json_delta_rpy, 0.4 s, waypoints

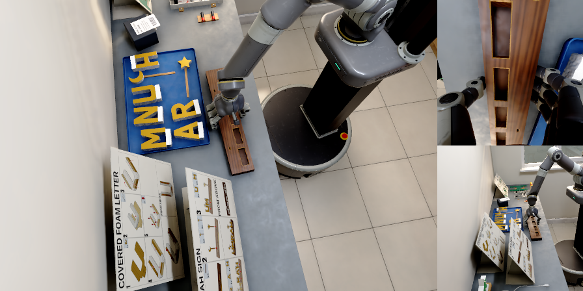R 543 23 29, 0 0 -100, 99 -17 0, 86, tips 0 -56 176, 30 52 178, 0 53 178, -30 53 178. Base. Camera 787 500 1125, -14 -32 -94, -92 38 0

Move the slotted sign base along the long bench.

{"arm": {"position": {"x": -0.2, "y": 0.1, "z": 3.6}, "rotation": {"roll": 0.0, "pitch": -0.1, "yaw": 0.0}, "grip": 0.45, "thumb": {"thumb_x": 0.0, "thumb_y": 32.8, "thumb_z": -6.0}, "index": {"index_x": 0.0, "index_y": -20.0, "index_z": -2.1}, "middle": {"middle_x": 0.0, "middle_y": -20.0, "middle_z": -2.0}, "ring": {"ring_x": 0.0, "ring_y": -20.0, "ring_z": -2.0}}}
